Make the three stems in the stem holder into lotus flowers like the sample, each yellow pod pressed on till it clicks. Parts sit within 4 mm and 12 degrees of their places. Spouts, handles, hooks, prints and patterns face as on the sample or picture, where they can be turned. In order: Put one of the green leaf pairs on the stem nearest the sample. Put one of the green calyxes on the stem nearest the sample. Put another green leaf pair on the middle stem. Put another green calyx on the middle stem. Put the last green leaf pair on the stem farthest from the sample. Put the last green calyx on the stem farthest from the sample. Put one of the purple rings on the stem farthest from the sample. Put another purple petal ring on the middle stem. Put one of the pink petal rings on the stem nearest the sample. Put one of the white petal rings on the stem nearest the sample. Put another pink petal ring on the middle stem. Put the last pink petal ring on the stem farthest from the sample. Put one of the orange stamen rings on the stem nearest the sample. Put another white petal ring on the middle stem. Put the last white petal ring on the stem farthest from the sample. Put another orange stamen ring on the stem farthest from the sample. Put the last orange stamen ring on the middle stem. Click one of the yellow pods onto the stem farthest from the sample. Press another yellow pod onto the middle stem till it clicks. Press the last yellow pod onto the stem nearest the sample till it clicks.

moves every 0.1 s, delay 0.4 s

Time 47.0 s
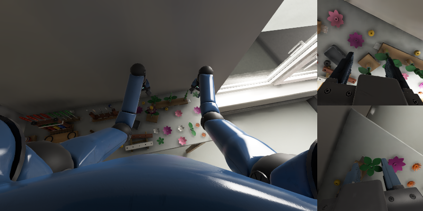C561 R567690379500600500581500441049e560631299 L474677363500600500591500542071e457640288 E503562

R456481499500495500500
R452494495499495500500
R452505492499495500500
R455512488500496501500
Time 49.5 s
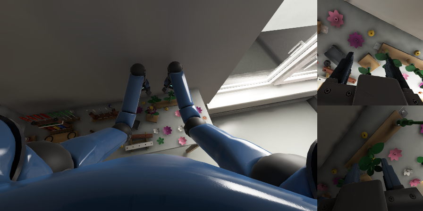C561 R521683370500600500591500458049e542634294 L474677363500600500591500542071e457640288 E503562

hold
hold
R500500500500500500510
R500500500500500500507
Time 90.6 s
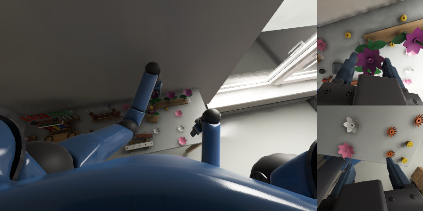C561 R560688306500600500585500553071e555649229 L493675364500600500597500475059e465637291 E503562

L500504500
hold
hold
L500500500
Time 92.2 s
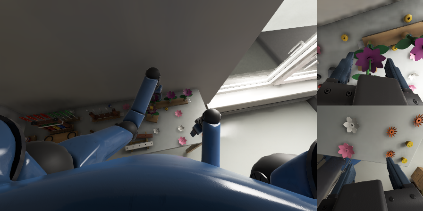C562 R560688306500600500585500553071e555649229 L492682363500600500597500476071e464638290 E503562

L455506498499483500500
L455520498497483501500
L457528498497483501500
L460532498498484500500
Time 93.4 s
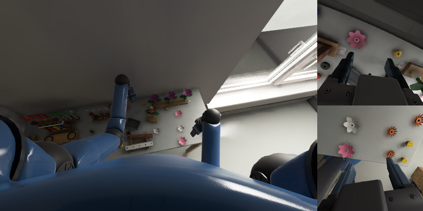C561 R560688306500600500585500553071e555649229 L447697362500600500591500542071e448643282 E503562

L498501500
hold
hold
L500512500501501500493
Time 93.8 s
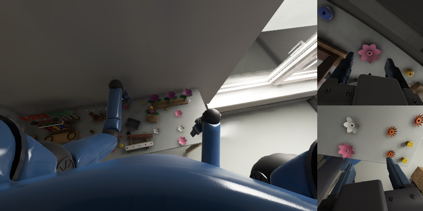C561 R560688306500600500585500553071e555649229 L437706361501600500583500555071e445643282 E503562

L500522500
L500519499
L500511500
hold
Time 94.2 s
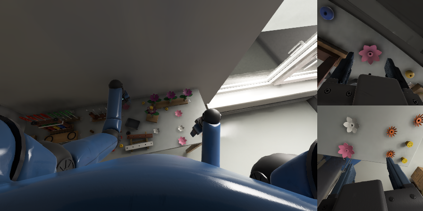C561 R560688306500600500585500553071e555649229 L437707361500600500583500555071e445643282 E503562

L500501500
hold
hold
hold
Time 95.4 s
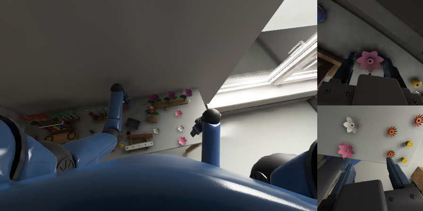C561 R560688306500600500585500553071e555649229 L437714361500600501584500555064e445643282 E503562

L503486499
L509475500
L519467501500499500500
L527463501
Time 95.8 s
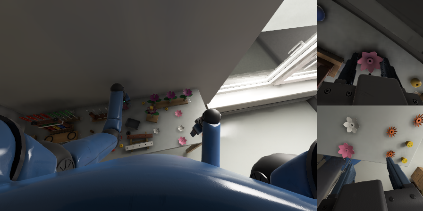C561 R560688306500600500585500553071e555649229 L437714361500600501584500555052e445643282 E503562

L532463501499499500500
L535465501499498499500
L537467501
L538469501500499500500
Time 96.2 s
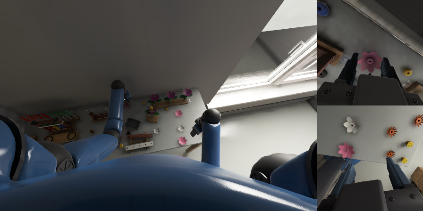C561 R560688306500600500585500553071e555649229 L442704361500600501583500555052e446644281 E503562

L539470501500499500500
L541473501500499500500
L543475501500499500500
L543479501501498499500
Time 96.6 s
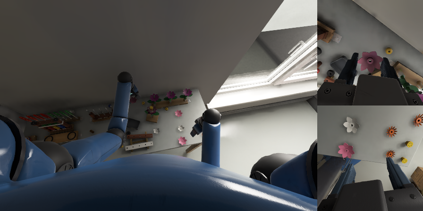C561 R560688306500600500585500553071e555649229 L457688362500600500582500557052e451643283 E503562

L542485502
L536492501
L526497500499499500500
L515500500
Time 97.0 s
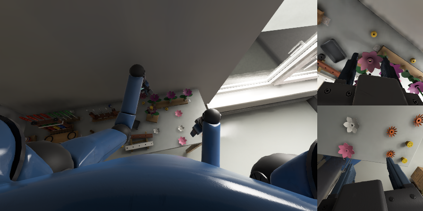C561 R560688306500600500585500553071e555649229 L475676363499600501581500558052e458640288 E503562

hold
hold
hold
hold
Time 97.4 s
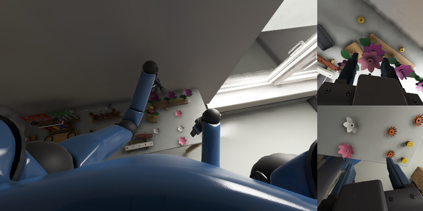C561 R560688306500600500585500553071e555649229 L491672363500600501580500560052e464637291 E503562

hold
L500502501499504500500
L500504503499506500500
L501505502500504500500
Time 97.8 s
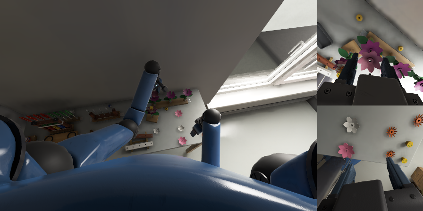C561 R560688306500600500585500553071e555649229 L492672363500600501580499560052e465637292 E503562

L501505500
L500506500
L499508500
L499514500
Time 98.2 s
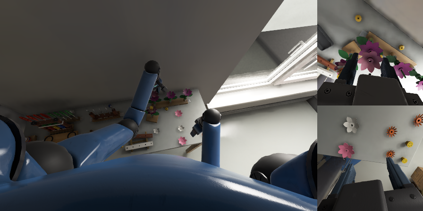C561 R560688306500600500585500553071e555649229 L492673364500600500583500556052e465637292 E503562

L500518500
L500515500
L500510499
L500504500500500500500
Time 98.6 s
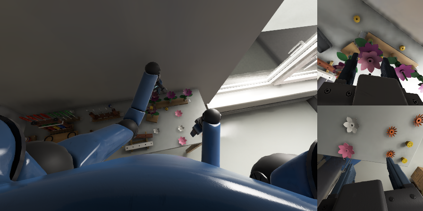C561 R560688306500600500585500553071e555649229 L492676364500600500583500555052e465637292 E503562

hold
L500500500
hold
hold
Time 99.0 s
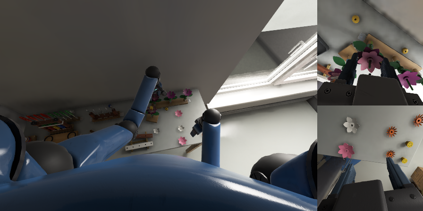C562 R560688306500600500585500553071e555649229 L492682364500600500583500555052e465638290 E503562

hold
L499499500
hold
hold
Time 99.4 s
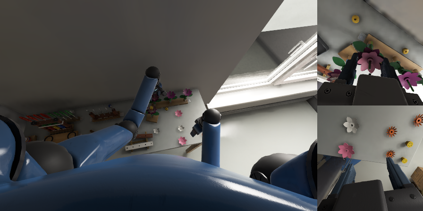C561 R560688306500600500585500553071e555649229 L492683364500600500583500555052e465638290 E503562

hold
L500500500500501500511
hold
hold
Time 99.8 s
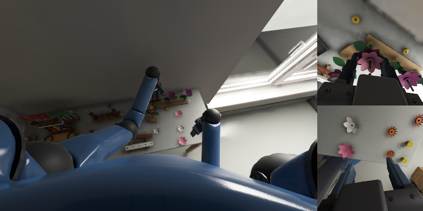C561 R560688306500600500585500553071e555649229 L492682364500600500583500555052e465638290 E503562

hold
hold
hold
L500493500
L498483500500500501500
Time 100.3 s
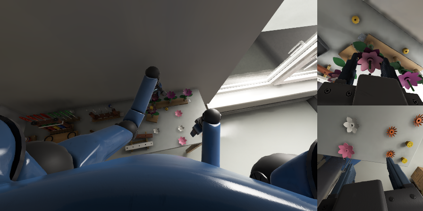C561 R560688306500600500585500553071e555649229 L492682364500600500584500555057e464638290 E503562

L490473500502501502500
L477467499507502502500
L463469498511503503500
L453477497511504505500
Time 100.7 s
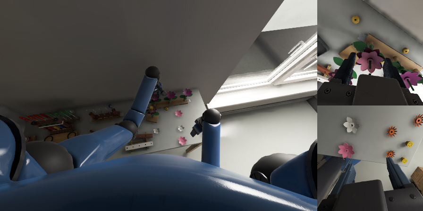C561 R560688306500600500585500553071e555649229 L492680364500600500584500555063e465637291 E503562

L447485497509504507500
L445492496506504510500
L445496496502503511500
L444499495499503511500
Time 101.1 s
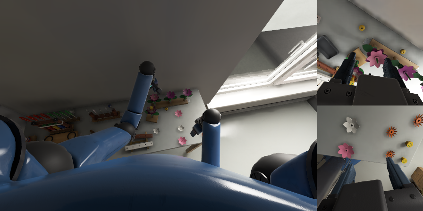C562 R560688306500600500585500553071e555649228 L482668364497599510585498552063e461640287 E503562

L444502494497503512500
L444503493495502512500
L444505492493501511500
L444507492491500510500
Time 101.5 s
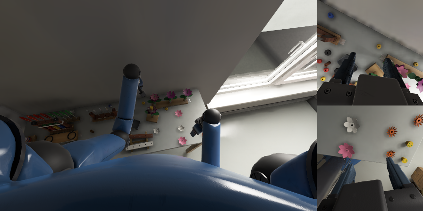C561 R560688306500600500585500553071e555649229 L459663362485597520588504547063e455644281 E503562

L445508492489500508500
L446509492488500506500
L446509492489499506500
L446510492491500506500
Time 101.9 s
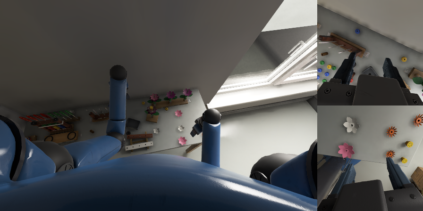C561 R560688306500600500585500553071e555649229 L431665358468594512587524543063e448644279 E503562

L447511493494501506500
L447512494497502507500
L447513495498503508500
L447514495498503508500
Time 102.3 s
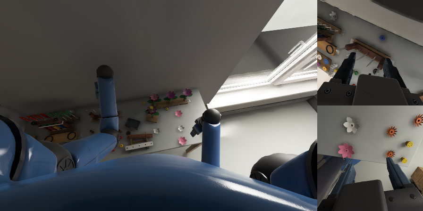C562 R560688306500600500585500553071e555649229 L409669355460592497584538538063e443643282 E503562

L448514495498503508500
L448516495499504507500
L448518495499504507500
L449518495499503508500
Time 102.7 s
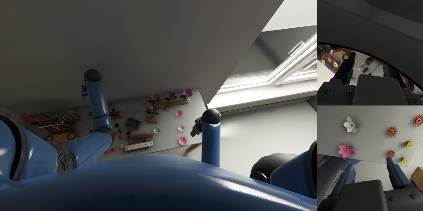C561 R560688306500600500585500553071e555649229 L386674352452587492581548533063e437643282 E503562

L450520496499503508500
L451522496499504507500
L454525496499504507500
L459528497499503507500
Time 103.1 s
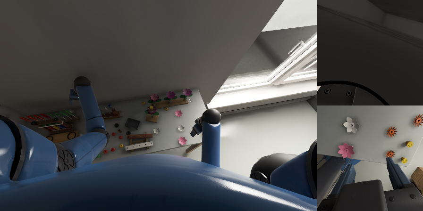C561 R560688306500600500585500553071e555649229 L360682348441580492576559527063e430641282 E503562

L470527498499503506500
L483522499499502504500
L493515500500501503500
L498506501
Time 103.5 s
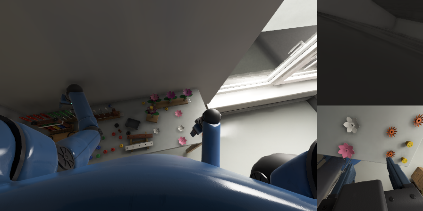C561 R560688306500600500585500553071e555649229 L338693346432573493571567522063e422638285 E503562

L501501500500501500500
hold
hold
L496508499
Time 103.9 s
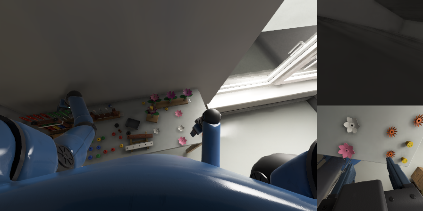C561 R560688306500600500585500553071e555649229 L331701345428569494567571520063e419635288 E503562

L494515498
L496513498
L499509499
hold
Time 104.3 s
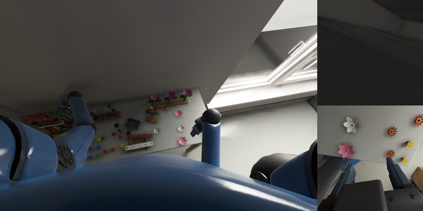C561 R560688306500600500585500553071e555649229 L331701345428569494567571519063e419635288 E503562

L501502499500499499500
L504502499500500496500
L507503500501501493500
L510504501501501490500
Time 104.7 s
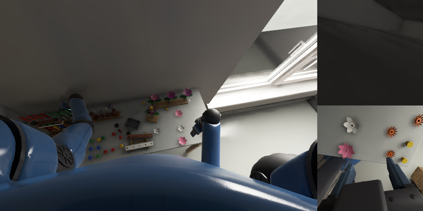C561 R560688306500600500585500553071e555649229 L330706345428569494567572519062e416633290 E503562

L512505501500502488500
L513505501500502487500
L514505501500502487500
L514506501500502486500
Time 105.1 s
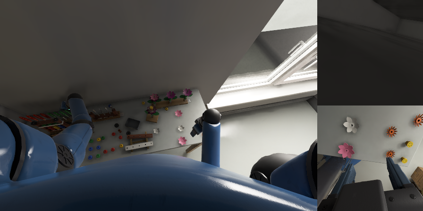C561 R560688306500600500585500553071e555649229 L331707345432573495571568519062e416633289 E503562

L515506501500502485500
L516506501500502485500
L517506501500502485500
L518507501500501484500
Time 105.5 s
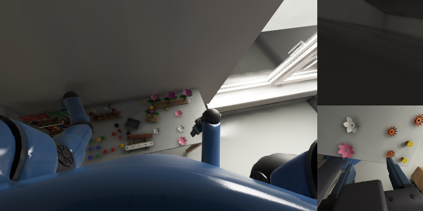C561 R560688306500600500585500553071e555649229 L336708346446584497583553518062e415634288 E503562

L518507501500501484500
L519507501499502484500
L518505501499502484500
L511496501500500490500
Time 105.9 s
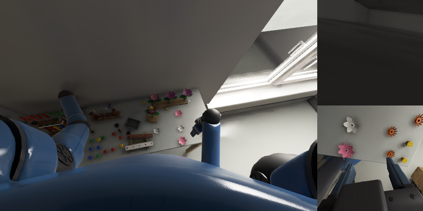C561 R560688306500600500585500553071e555649229 L343710346467594499593533515062e413632289 E503562

L504486501500501497500
L505487500500507499500
L508492501500513499500
L511496501500515498500
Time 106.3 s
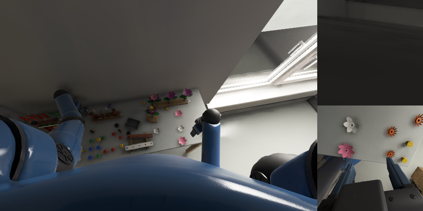C561 R560688306500600500585500553071e555649229 L352713347493600499599507513063e407627292 E503562

L511497501500516498500
L510497502500516498500
L511497502499516498500
L511497501499516498500
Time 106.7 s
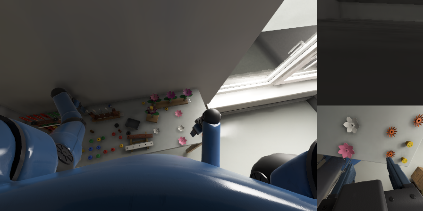C561 R560688306500600500585500553071e555649229 L354708347495600500600505502063e410630290 E503562

L510497500500514498500
L506498500500508499500
L502499500500503499500
hold
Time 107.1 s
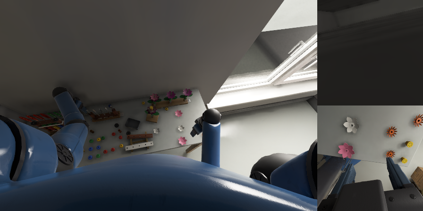C561 R560688306500600500585500553071e555649229 L360707348498600500597502478063e412632289 E503562

hold
L502512499500495500486
L503522498500492501500
L502519499500494501500
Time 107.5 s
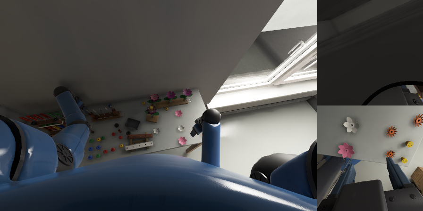C561 R560688306500600500585500553071e555649229 L362706348500600500593500464063e413632289 E503562

L500510500
L500504500
L500501500
hold
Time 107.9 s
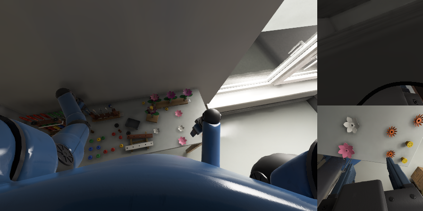C561 R560688306500600500585500553071e555649229 L363711348500600500595500470063e413632289 E503562

hold
hold
hold
L500500500500500500488
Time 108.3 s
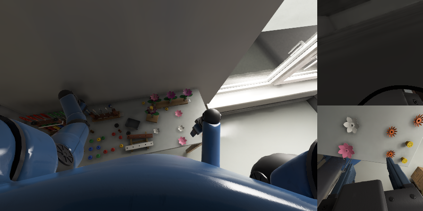C561 R560688306500600500585500553071e555649229 L363714348500600500596500472049e413632290 E503562

hold
hold
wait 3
L500494500
L501484500
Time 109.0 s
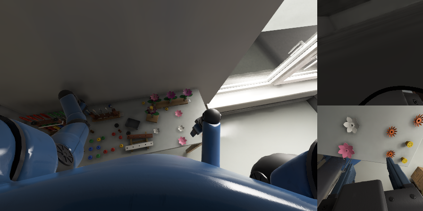C561 R560688306500600500585500553071e555649229 L363714348499600500596501472037e413631290 E503562

L507473501
L518465501
L528463503
L536466504
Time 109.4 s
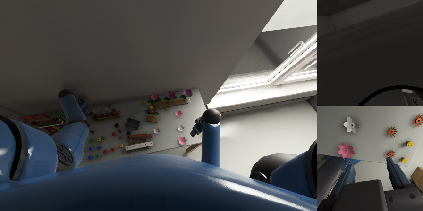C561 R560688306500600500585500553071e555649229 L363713348499600500596501472037e413632289 E503562

L542471505500501499500
L545476505
L547479505
L548482505
